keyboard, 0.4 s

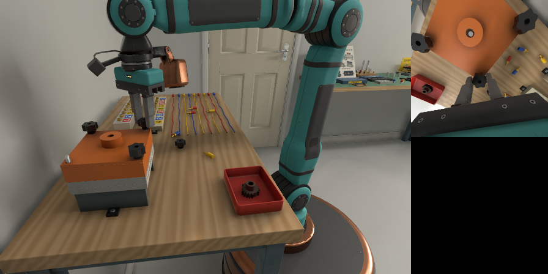R -148 202 496, 0 100 0, -82 0 58, 30. Camera 349, 0 45 89, 100 1 0

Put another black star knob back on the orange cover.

> e3 x10
